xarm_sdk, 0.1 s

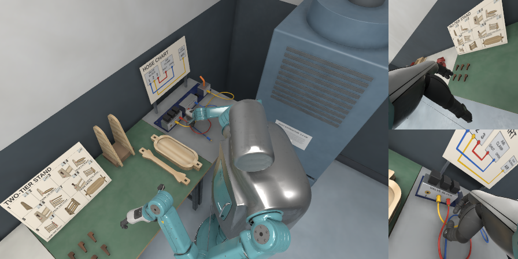R 182 -584 98, 8 -4 -100, 28 -96 6, 13, tips 17 27 106, 17 66 108, 7 44 74. L 469 62 286, 0 0 -100, -100 0 0, 96, tips 15 12 123, 21 -106 124, 4 -106 125. Base. Camera 294 417 1315, -9 -61 -79, -99 15 0
right.set_servo_cartesian([182.1, -584.0, 98.2, 176.7, -3.7, 16.6])
right.set_gripper_position(113)
right.move_thumb(17.0, 27.2, 106.5)
right.move_index(17.3, 66.3, 107.8)
right.move_middle(6.6, 43.6, 74.2)
left.set_servo_cartesian([468.9, 61.9, 286.1, 180.0, 0.0, -90.0])
left.set_gripper_position(850)
left.move_thumb(15.2, 12.0, 123.1)
left.move_index(21.2, -105.6, 124.2)
left.move_middle(4.1, -106.2, 125.3)
base.move(0.0, 0.0, 0.0)

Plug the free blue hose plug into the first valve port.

right.set_servo_cartesian([169.8, -575.6, 102.6, 177.1, -4.0, 31.1])
right.set_gripper_position(112)
right.move_thumb(16.9, 26.5, 106.8)
right.move_index(17.2, 66.1, 107.7)
right.move_middle(6.6, 43.7, 73.6)
left.set_servo_cartesian([468.8, 62.0, 285.8, 180.0, 0.0, -90.0])
